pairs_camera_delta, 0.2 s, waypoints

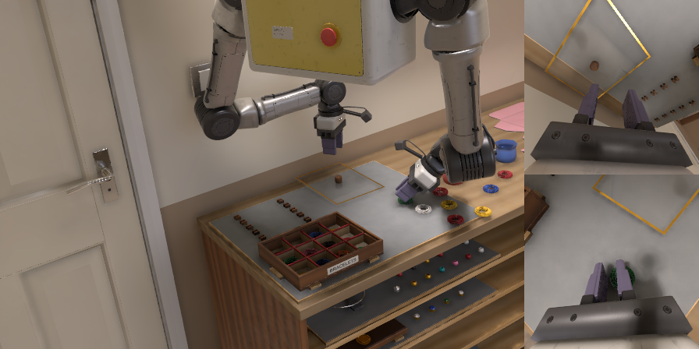R 389 50 1701, -58 65 50, 25 -44 86, 18. L 204 -80 1778, 11 90 43, -45 43 -79, 40. Base. Camera 864, -11 -90 -43

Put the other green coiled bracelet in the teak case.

R: position x=+1 y=+11 z=+4 rotation rx=-0.1 ry=+0.4 rz=-0.1 grip=-11 | L: position x=+0 y=+1 z=-1 rotation rx=-0.1 ry=+0.0 rz=+0.0 | base forward=+0 left=+0 turn_left=+0.0
